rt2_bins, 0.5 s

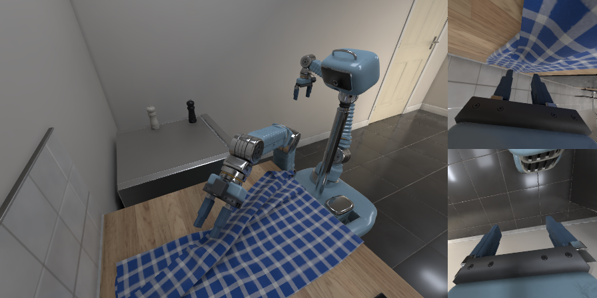R 424 -202 931, 0 0 -100, 0 100 0, 94. L -274 731 977, -40 70 -59, -87 -49 0, 40. Camera -575 806 1405, 77 -33 -55, -41 -91 -4

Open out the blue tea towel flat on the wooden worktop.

0 128 128 128 128 128 128 0 116 146 97 128 128 128 147
